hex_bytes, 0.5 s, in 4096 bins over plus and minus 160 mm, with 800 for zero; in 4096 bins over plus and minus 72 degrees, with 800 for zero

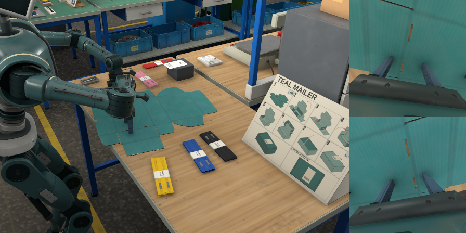R -212 834 1262, 0 100 0, 31 0 -95, 75. L -281 834 1473, 1 100 0, 32 0 -95, 76. Base. Camera 849, -1 53 85, 100 1 0

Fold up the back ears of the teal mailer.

9F87EE8237FC7FD74B5178C480D7B2801801749517800800800
